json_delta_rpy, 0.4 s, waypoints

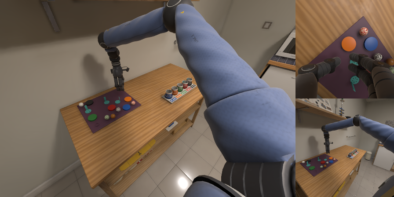R 898 -155 113, -13 -3 -99, -89 44 10, 19, tips 0 -22 176, 15 20 178, -15 20 178. Base. Head -24 40. Camera 136 -38 627, 70 -31 -64, -41 -91 0

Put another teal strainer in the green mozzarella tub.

{"arm": {"position": {"x": 17.3, "y": 145.1, "z": -16.6}, "rotation": {"roll": 0.2, "pitch": -0.3, "yaw": -2.8}, "thumb": {"thumb_x": 0.0, "thumb_y": -1.0, "thumb_z": 0.0}, "index": {"index_x": 0.0, "index_y": 0.6, "index_z": 0.0}, "middle": {"middle_x": 0.0, "middle_y": 0.2, "middle_z": -0.4}}}
